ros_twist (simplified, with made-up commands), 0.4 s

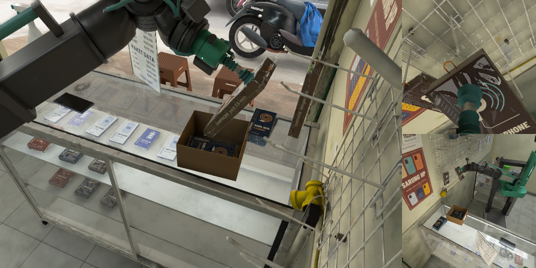R 316 -697 1369, -35 -84 -41, -79 50 -35, 0. Camera -67 -646 1607, 73 4 -68, 7 -100 2

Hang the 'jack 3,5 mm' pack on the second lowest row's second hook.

twist: {linear: {x: -0.003, y: -0.009, z: 0.000}, angular: {x: 0.00, y: 0.00, z: -0.01}}
gripper: {position: 0.000}
